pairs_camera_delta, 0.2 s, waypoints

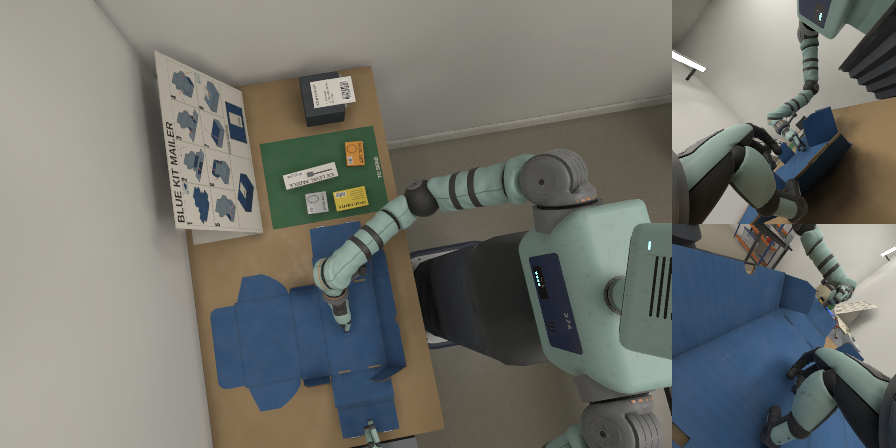R 17 237 1188, -2 17 99, 18 97 -16, 25, tips 13 13 91, 13 66 91, 5 36 62. L 83 497 1082, -12 -49 86, 11 86 51, 23, tips 14 -15 89, 14 -66 92, 5 -37 62. Base. Camera 1209, 2 -16 -99

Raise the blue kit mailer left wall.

R: position x=+0 y=+0 z=+15 rotation rx=+0.4 ry=+0.5 rz=+0.4 grip=+11 thumb thumb_x=+5 thumb_y=-5 thumb_z=+3 index index_x=-3 index_y=+10 index_z=+3 middle middle_x=+0 middle_y=+0 middle_z=+0 | L: position x=-4 y=-20 z=-20 rotation rx=-0.1 ry=+0.3 rz=+0.0 grip=+1 thumb thumb_x=+1 thumb_y=+0 thumb_z=+0 index index_x=+0 index_y=+0 index_z=+0 middle middle_x=+0 middle_y=+0 middle_z=+0 | base forward=+0 left=+0 turn_left=+0.0
